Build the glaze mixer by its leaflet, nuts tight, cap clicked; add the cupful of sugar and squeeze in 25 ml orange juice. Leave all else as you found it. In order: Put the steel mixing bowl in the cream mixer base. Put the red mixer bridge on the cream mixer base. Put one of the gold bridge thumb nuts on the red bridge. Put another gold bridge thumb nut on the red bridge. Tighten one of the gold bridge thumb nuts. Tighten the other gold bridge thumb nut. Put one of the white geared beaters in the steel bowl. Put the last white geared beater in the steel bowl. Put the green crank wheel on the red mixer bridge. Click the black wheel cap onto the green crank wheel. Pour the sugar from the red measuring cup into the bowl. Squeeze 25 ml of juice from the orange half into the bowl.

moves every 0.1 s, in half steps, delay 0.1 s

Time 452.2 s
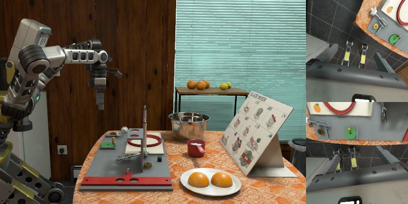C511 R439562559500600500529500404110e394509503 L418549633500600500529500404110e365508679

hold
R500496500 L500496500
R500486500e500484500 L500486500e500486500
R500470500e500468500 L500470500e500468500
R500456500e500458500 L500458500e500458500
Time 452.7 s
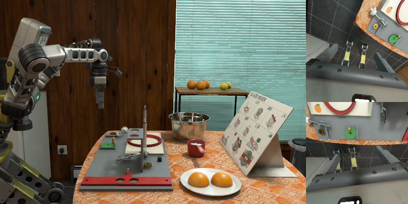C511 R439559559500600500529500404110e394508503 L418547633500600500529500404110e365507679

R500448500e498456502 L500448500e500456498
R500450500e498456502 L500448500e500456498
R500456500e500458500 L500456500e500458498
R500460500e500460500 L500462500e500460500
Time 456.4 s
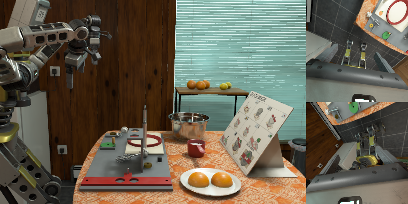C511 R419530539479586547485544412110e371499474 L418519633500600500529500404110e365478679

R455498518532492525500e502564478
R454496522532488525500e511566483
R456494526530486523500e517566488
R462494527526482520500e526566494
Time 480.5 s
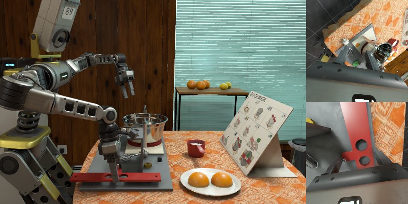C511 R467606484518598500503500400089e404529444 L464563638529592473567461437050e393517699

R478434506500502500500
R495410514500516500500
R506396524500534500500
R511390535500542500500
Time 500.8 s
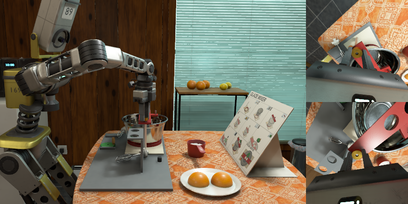C511 R489573548500600500558500582029e449503490 L487573616500600501562500422030e438514669

R502500500500612500500 L500500500500616500500e500506502
R502500500500612500500 L500500500500616500500
R502500500500604500500 L500500500500608502500
R502500500500566500500 L500500500500568502500
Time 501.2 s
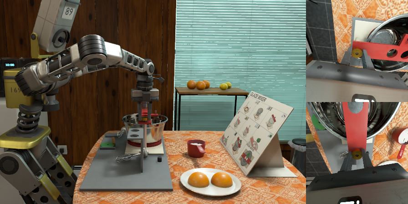C511 R489573548500600500599500512029e448499492 L487573616500600501481501402030e438515670

R502500500500524500500 L502500500500524500500
hold
L500500500500500500500
R502500500500500500514 L500500500500500500512
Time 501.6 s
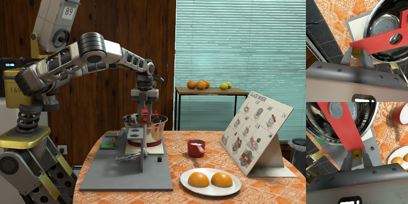C511 R489573548500600500599500483029e447498492 L487573616500600501453501412030e439516670

hold
hold
hold
R498500500500492500500 L500500500500492500500
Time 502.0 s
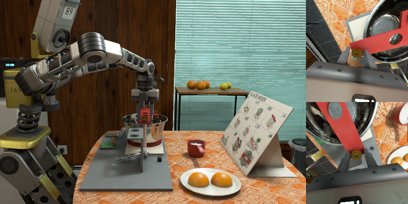C511 R489573548500600500599500483043e447498492 L487573616500600501453501412042e439516670

R498500500500452500500 L500500500500454500500
R500500500500410500500 L500500500500410500500e498486498
R500500500500390500500e503514492 L500500500500390500500
R500500498500386500500 L500500500500386500500
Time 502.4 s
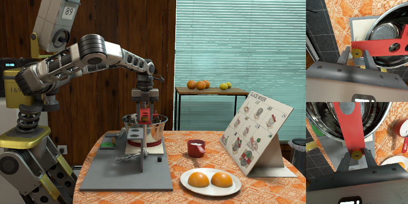C511 R489573548500600500599500517043e448500491 L487573616500600501485501401042e438515669

R500500500500386500500 L500502500500386500500
R502502500500386500500 L500500500500386498500
R500502500500386500500 L500500500500386498500
R500500500500386500500 L500500500500386500500
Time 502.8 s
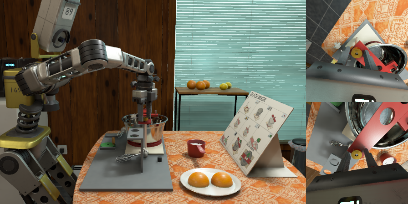C511 R489573548500600500552500585043e449504490 L487573616500600500564500423042e438514669

R500500500500386500500e502510496 L500500500500386500500e499486494
R500500500500386500500 L500500500500386500500
R500498500502386500500 L500500500500386500500
R500500500502386500500 L500500500500386500500
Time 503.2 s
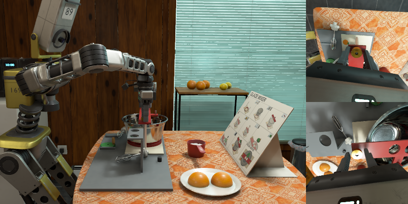C511 R489573548500600500470500596043e450507489 L487573616500600501600500498042e438511669

R500502500500386500500 L500500500500386500500e498484496
R500500500500386498500 L500500500502386498500
R500500500500386500500 L500498500502386498500
R500500500500386500500e502510498 L500500498500386500500
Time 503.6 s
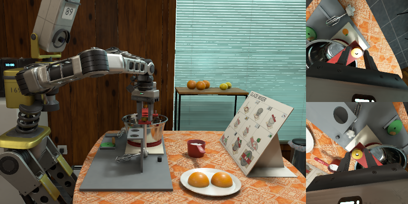C511 R489573548500600500414500550043e450511487 L487573616500600500575500566042e438509668

R500500500500386500500 L500500500500386500500
R500500500500386500500 L500500500500386500500
R500500500500386500500 L500500500500386498500e497482494
R500500500500386500500 L500500500500386498500
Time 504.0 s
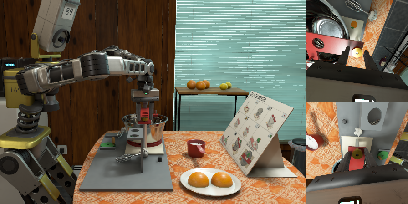C511 R489573548500600500409500458043e451513487 L487573616500600501489499599042e437507667

R500500500500386500500e500504498 L500500500500386500500
R500500500500386500500 L500500500500386500500
R500500500500386500500 L500500500500386500500
R500500500500386500500 L500500500500386500500e497478488
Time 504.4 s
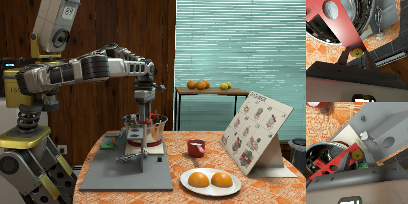C511 R489573548500600500461500408043e451515487 L487573616500600500425500566042e437503666

R500500500500386500500 L500500500500386500500
R500500500500394500500 L500500500500394500500
R500502500500432500500 L500500500500434500500
L500498500500476500500
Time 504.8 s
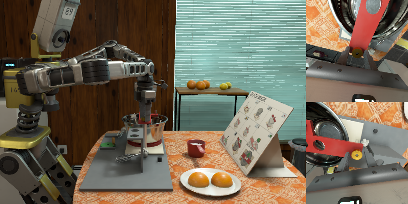C511 R489573548500600500551500414043e451517486 L487574616500600500402500479042e436499664

hold
hold
R500498500500500500460 L500500500500500500460
R500498500500500500460 L500502500500500500460
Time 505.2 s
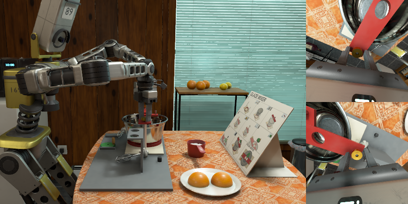C511 R489573548500600500560500420043e451518486 L487573616500600500405500468042e436498663

R500500500500500500471 L502502500500500500469
hold
R500500500500508500500 L502502500502508500500
R500500500500548500500e498490500 L502502500500548500500
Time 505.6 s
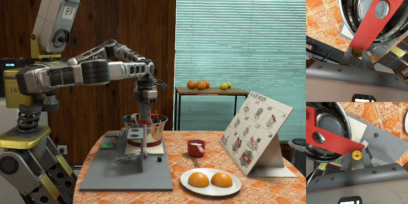C511 R489573548500600500560500420029e451518486 L487573616500600500405500468030e436498663

R500500500500590500500 L502502500500590500500
R500500500500610500500 L502502500500610500500
R500500500500612500500 L502502500500616500500
R500500500500614500500e498486502 L502502500498616500500e503514508
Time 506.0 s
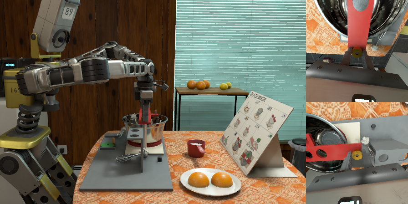C511 R489573548500600500509500400029e451516486 L487573616500600501402500522030e437501665

R500500502500614500500 L502502500500616500500
R500500502500614500500 L502502500500616500500
R500500502500614500500 L502502500500616502500
R500500502500614500500 L502502500500616502500
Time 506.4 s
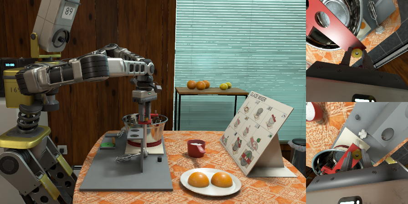C511 R489573548500600500432500427029e451514487 L486573616500600501452499588030e437504666

R500500502500614500500e499484506 L502500500500616500500
R500500502500614500500 L502502500498616500500
R502500502500614500500 L502502500498616500500e502510502
R502500502500614500500 L502500500500614500500
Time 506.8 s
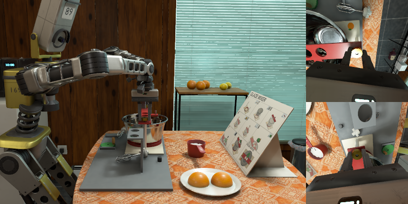C511 R489573548500600500400500503029e450511487 L486573616500600501535499594030e437508668

R502500502500614500500 L502500500500614500500
R502500502500614500500e499486506 L502500500498614500500
R502500502502614500500 L502500498500614502500
R502500502502616500500 L502502498500614502500
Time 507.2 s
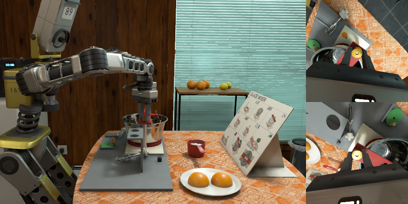C511 R489573548500600500436500577029e450509488 L487573616500600501593500536030e438511669

R504500502500616500500e497482508 L502502498498616502500e502508502
R504500502500614500500 L502500500498616502500
R504500502500614500500 L502500500500614502500
R504500502500614500500 L502500500500614500500
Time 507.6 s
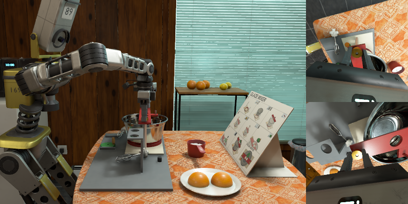C511 R489573548500600500516500599029e449506489 L487573616500600501588500453030e438513669

R504500500500614500500 L502500500500614500500
R504500500500614500500e495478509 L502500500500614502500e502504498
R504500500500614500500 L502500500500614502500
R502500500500616500500 L502500500500614500500
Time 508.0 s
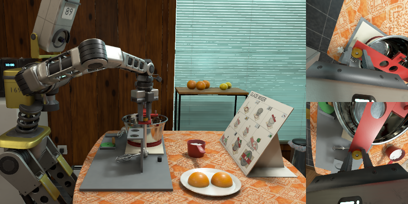C511 R489573548500600500585500553029e448502491 L487574616500600500523500403030e438515669

R502500500500608500500 L502500500500606500500
R502500500500568500500 L502500500500568500500
hold
L502500500500504500500
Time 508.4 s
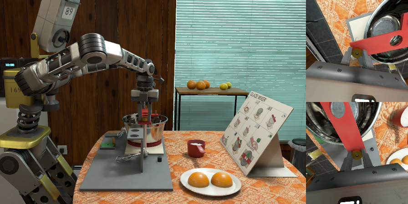C511 R489573548500600500599500485029e448499492 L487574616500600500454500411030e439517670

hold
hold
R502500500500500500514 L502500500500498500512
hold
